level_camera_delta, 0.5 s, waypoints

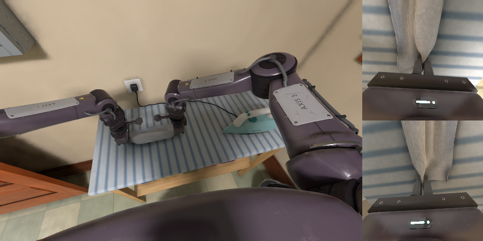R -19 618 364, 0 100 0, -20 0 98, 5. L -262 615 312, 0 100 1, 20 1 -98, 5. Base. Camera 631, 0 81 58, 100 0 0

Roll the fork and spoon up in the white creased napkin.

R500485498500500500495 L501484499500500500501 B500500500
